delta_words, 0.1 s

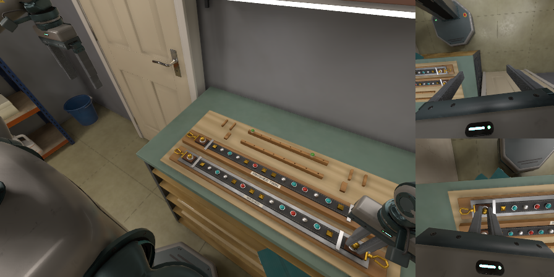R 340 606 143, -1 100 0, -68 0 73, 15. L -441 332 593, 0 100 0, -86 0 51, 128. Base. Camera 666, -6 74 67, 100 8 0

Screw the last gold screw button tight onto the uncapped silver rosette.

R right 1 near 1 cw 37 close 15 L right 0 tipaway 0 B500500500
